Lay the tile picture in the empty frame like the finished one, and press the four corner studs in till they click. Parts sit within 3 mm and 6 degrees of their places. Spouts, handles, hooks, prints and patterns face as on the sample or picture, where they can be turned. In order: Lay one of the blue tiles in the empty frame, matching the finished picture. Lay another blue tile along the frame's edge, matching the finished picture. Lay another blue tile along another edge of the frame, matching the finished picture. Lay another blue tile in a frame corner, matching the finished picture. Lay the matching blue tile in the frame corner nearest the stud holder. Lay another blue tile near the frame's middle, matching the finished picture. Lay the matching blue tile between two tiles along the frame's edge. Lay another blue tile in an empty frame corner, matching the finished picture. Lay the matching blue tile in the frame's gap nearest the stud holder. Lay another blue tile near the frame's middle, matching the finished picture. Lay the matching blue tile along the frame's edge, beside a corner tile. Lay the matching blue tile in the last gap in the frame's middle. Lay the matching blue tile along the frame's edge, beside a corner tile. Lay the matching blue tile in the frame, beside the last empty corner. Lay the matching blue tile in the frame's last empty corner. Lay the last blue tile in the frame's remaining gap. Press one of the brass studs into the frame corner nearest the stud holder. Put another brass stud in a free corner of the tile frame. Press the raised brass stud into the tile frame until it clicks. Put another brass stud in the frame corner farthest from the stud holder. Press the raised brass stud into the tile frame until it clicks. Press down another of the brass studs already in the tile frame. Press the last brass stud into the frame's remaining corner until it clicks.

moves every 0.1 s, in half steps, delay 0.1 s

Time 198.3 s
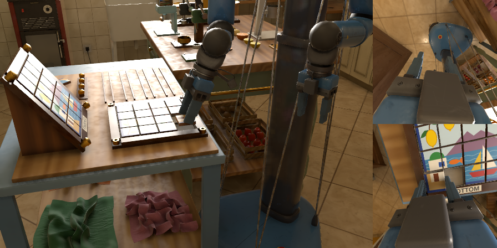C527 R500614483463593491477500597049e532572567 L590612478501600500430500571056e643556538

R500514500499500498500
R500512500
R500508500
hold
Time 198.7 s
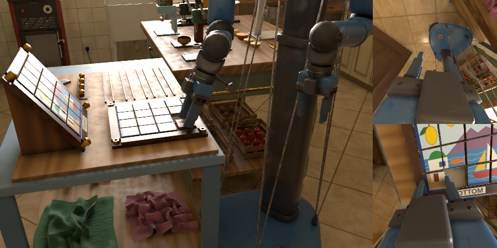C527 R500617483464593491477501597049e532572567 L590612478501600500430500571056e643556538

hold
R500500500500500500510
R500500500500500500507
hold
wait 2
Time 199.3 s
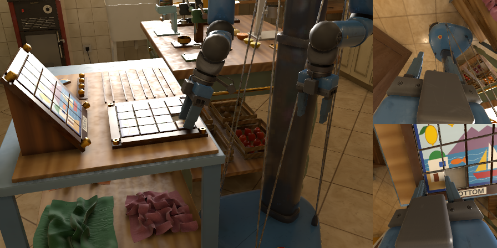C527 R500618483464593491477501597056e532572567 L590612478501600500430500571056e643556538

hold
R500498500
R500492500
R500484500
R496476505500496500500
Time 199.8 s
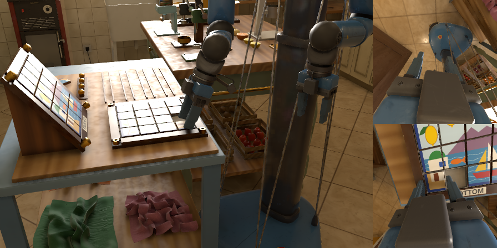C527 R500616483464593491477501597056e532572567 L590612478501600500430500571056e643556538

R487472512500490497500
R467476527502478493500
R449482542504466492500
R430492559506458491500
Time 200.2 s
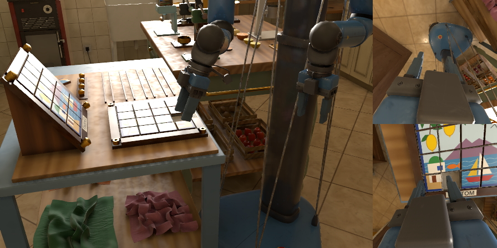C527 R496611486467594488468501595056e532572570 L590612478500600500430500571056e643556538

R415498570506454488500
R410500577509452488500
R408500578510450490500
R408502578511450492500
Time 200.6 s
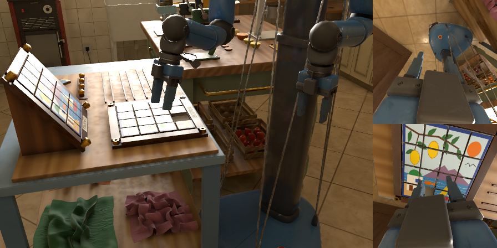C527 R476610503482597483434501575056e532572575 L590612478500600500430500571056e643556538

R409502579512450493500
R408500580512450493500
R406500582515452494500
R405500580516452495500
